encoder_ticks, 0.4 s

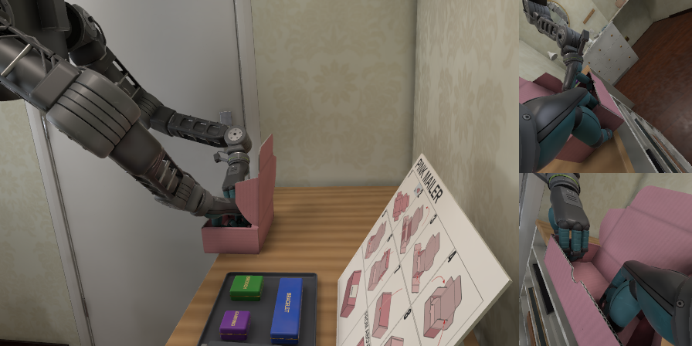R joints 60 26 -118 94 -14 -47 111, 460 2 834, 20 18 -96, 89 38 26, 0, tips 21 44 80, 17 49 125, 6 44 75, -10 40 66. L joints 19 33 -40 81 84 -64 -98, 457 144 839, 17 -16 -97, 28 95 -11, 4, tips 14 -39 123, 20 -57 124, 4 -57 124, -13 -58 122. Torso joints 659. Base. Camera 535 -976 1283, -1 96 -28, 100 -1 -7
2731,2340,702,3120,1886,1511,3309,0,21,44,80,17,49,125,6,44,75,-10,40,66,2265,2426,1594,2973,2998,1314,937,4,14,-39,123,20,-57,124,4,-57,124,-13,-58,122,659,0,0,2048

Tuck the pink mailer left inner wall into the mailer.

2729,2340,700,3121,1893,1509,3304,0,22,45,81,15,63,127,6,44,75,-10,40,66,2265,2426,1595,2974,3003,1313,935,0,16,-55,116,21,-52,121,5,-54,122,-13,-58,122,658,0,0,2048
